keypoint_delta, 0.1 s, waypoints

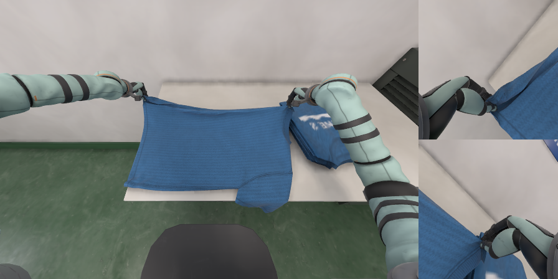R 334 389 446, 1 99 17, 7 -17 98, 0, tips 15 38 102, 19 47 105, 7 44 104. L -303 426 541, 3 98 21, -13 21 -97, 0, tips 13 -35 105, 19 -44 106, 3 -38 105. Base. Head 0 45. Camera 518, 0 82 58, 100 0 0

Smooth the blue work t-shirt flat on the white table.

R500502503500500499500500499t504532477i497474485m497489493 L500502502500500498500500498t507458470i496531481m502515490 B501500500 E500499
